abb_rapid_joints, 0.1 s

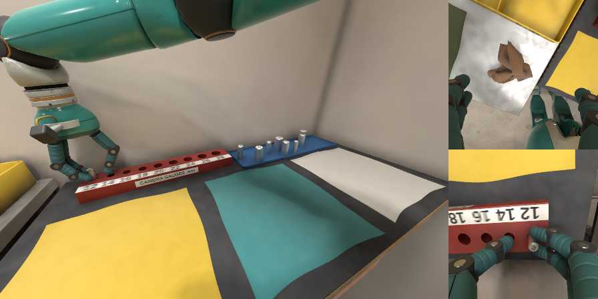R joints 92 21 -82 46 90 -84 -25, 581 -72 889, 0 -9 -100, 37 92 -8, 20, tips 0 -21 145, 12 16 145, -12 17 145. L joints 95 68 -56 101 -73 108 -31, 425 224 1142, -1 0 -100, 0 -100 0, 126, tips 0 75 145, 12 -74 147, -12 -74 147. Torso joints 487. Base. Head -46 25. Camera 172 -67 1077, 63 -65 -42, -72 -70 0
T_ROB_R: MoveAbsJ [91.7,21.5,-82.5,46.4,90.2,-83.7,-24.7], vmax, fine, tool0;
T_ROB_R: g_MoveTo 20.2;
T_ROB_R: Set_thumb [0.0,-20.7,145.4];
T_ROB_R: Set_index [11.5,16.0,145.3];
T_ROB_R: Set_middle [-11.5,17.3,145.2];
T_ROB_L: MoveAbsJ [94.6,67.7,-55.5,101.2,-73.4,108.3,-31.3], vmax, fine, tool0;
T_ROB_L: g_MoveTo 126.1;
T_ROB_L: Set_thumb [0.0,75.1,145.4];
T_ROB_L: Set_index [11.5,-74.0,146.6];
T_ROB_L: Set_middle [-11.5,-74.0,146.6];
Set_torso [486.9];
Set_base [0.0,0.0,0.0];
Set_head [-45.9,24.9];

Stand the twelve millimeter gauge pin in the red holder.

T_ROB_R: MoveAbsJ [91.7,21.4,-82.4,46.4,90.3,-83.6,-24.6], vmax, fine, tool0;
T_ROB_R: g_MoveTo 34.6;
T_ROB_R: Set_thumb [0.0,-22.4,145.5];
T_ROB_R: Set_index [11.5,28.7,146.5];
T_ROB_R: Set_middle [-11.5,28.9,146.5];
T_ROB_L: MoveAbsJ [94.6,67.7,-55.5,101.3,-73.3,108.3,-31.2], vmax, fine, tool0;
Set_base [-0.1,0.2,0.0];
